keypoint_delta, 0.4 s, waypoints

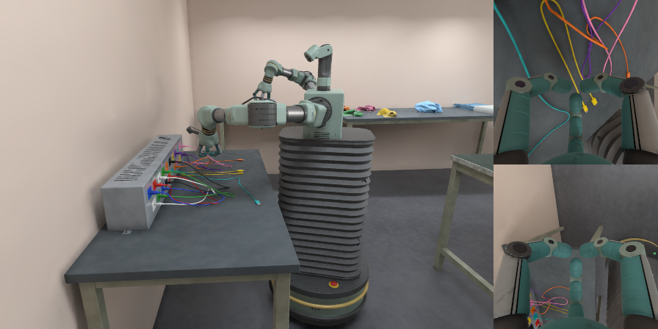R 77 219 1996, -31 93 21, 77 38 -52, 13, tips 0 -14 132, 12 7 132, -13 8 133. L -183 369 1351, -14 82 56, -19 -57 80, 13, tips 0 15 133, 12 -7 133, -12 -7 132. Base. Camera 487, 0 30 95, 100 2 0

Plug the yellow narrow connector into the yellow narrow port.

R500500500504502498497498502t500500500i500500500m500500500 L515508517581503496554502495t500500500i500500500m500500500 B500500500
